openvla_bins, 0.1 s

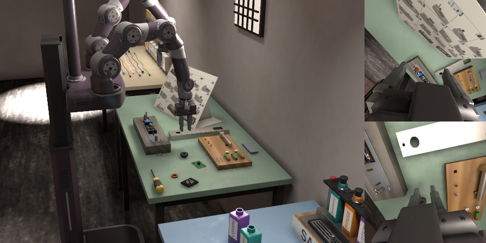R 15 31 2150, 0 92 39, 97 -10 23, 27. L -75 -301 2407, 0 93 37, 88 17 -44, 94. Base. Camera 938, 0 -93 -38

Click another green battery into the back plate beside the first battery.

145 134 114 128 128 128 74 128 128 128 128 128 128 255 128 128 128
